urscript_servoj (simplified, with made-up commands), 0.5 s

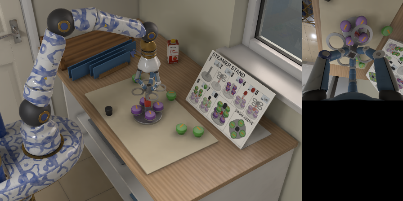R joints -15 23 -29 93 12 67 3, 524 -56 193, 0 0 -100, 95 -33 0, 24, tips 0 -19 146, 18 10 146, -18 10 146. Torso joints 508. Camera -224 -1160 1192, 44 64 -63, 82 -57 0
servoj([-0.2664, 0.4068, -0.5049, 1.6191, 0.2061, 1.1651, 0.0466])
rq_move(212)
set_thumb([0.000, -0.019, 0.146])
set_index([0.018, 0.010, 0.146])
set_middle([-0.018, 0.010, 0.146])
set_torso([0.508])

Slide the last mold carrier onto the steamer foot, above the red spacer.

servoj([-0.3081, 0.4322, -0.4940, 1.6120, 0.2126, 1.1471, 0.1403])
rq_move(240)
set_thumb([0.000, -0.011, 0.142])
set_index([0.004, 0.003, 0.139])
set_middle([-0.004, 0.004, 0.139])
